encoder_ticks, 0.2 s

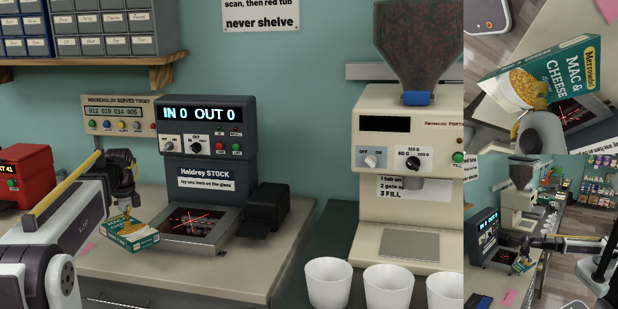R joints -60 90 28 79 0 -89 51, 343 509 1006, 0 0 -100, -16 99 0, 0. Torso joints 703. Camera 81 -844 1646, 38 87 -32, 91 -42 -6
1364,3067,28,79,2047,1031,2630,0,703

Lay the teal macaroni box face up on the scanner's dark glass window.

1373,3068,32,83,2047,1030,2604,0,703
